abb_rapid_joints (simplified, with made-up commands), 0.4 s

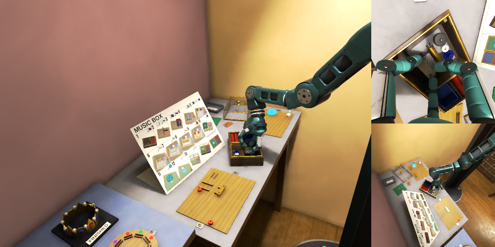R joints 71 29 51 19 -110 9, 281 -380 55, 26 -11 -96, 9 -99 13, 36, tips 0 -32 152, 9 5 145, -31 18 153. Torso joints 834. Base. Camera 727 496 734, -17 -86 -48, -96 25 -10
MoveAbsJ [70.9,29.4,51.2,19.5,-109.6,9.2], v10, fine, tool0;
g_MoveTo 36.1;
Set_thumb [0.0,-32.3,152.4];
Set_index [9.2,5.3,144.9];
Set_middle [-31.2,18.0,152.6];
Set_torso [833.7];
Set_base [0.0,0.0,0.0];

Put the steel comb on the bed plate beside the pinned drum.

MoveAbsJ [71.2,30.9,44.1,19.0,-104.2,6.9], v80, fine, tool0;
g_MoveTo 21.0;
Set_thumb [0.0,-14.8,145.9];
Set_index [9.7,5.0,145.0];
Set_middle [-8.7,5.0,143.1];
Set_base [-0.2,0.0,0.0];
